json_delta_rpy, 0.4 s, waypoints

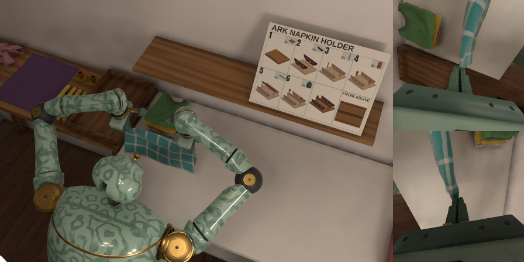R 537 -118 230, 24 1 -97, 97 5 24, 2. L 522 145 230, 24 0 -97, -97 -6 -24, 3. Base. Camera -444 -530 1648, 58 23 -78, 38 -93 1

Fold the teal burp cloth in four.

{"right": {"position": {"x": 6.0, "y": -2.4, "z": -15.6}, "grip": 0.00}, "left": {"position": {"x": 5.9, "y": 1.5, "z": -15.5}, "rotation": {"roll": 0.1, "pitch": 0.2, "yaw": 0.1}, "grip": 0.04}, "base": {"forward": 1.5, "left": -0.4, "turn_left": 0.0}}
